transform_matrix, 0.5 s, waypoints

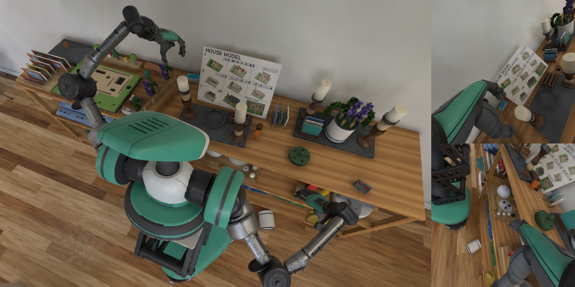R 216 -547 809, -10 -13 -99, 61 77 -17, 96, tips 15 -35 108, 21 128 108, 4 129 110, -12 129 106, -31 124 85. L 492 173 1218, 0 0 -100, -92 40 0, 64, tips 14 -7 125, 24 -86 126, 7 -86 125, -10 -40 66, -21 -39 60. Base. Camera -127 -265 1815, 45 20 -87, 37 -93 -2
right matrix: -0.782 0.615 -0.103 0.216 0.623 0.770 -0.135 -0.547 -0.003 -0.170 -0.985 0.809; gripper: 0.096; thumb: 0.015 -0.035 0.108; index: 0.021 0.128 0.108; middle: 0.004 0.129 0.110; ring: -0.012 0.129 0.106; little: -0.031 0.124 0.085
left matrix: -0.402 -0.916 0.004 0.492 -0.916 0.402 0.002 0.173 -0.004 -0.003 -1.000 1.218; gripper: 0.064; thumb: 0.014 -0.007 0.125; index: 0.024 -0.086 0.126; middle: 0.007 -0.086 0.125; ring: -0.010 -0.040 0.066; little: -0.021 -0.039 0.060
base: 0.000 0.000 0.000

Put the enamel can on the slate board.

right matrix: -0.980 0.191 -0.058 0.209 0.200 0.922 -0.332 -0.500 -0.010 -0.337 -0.941 0.614; thumb: 0.015 -0.035 0.107; index: 0.021 0.129 0.108; ring: -0.012 0.130 0.106; little: -0.030 0.125 0.085
left matrix: -0.402 -0.916 0.004 0.492 -0.916 0.402 0.002 0.173 -0.003 -0.003 -1.000 1.218; gripper: 0.065; thumb: 0.015 -0.007 0.125; little: -0.021 -0.039 0.059
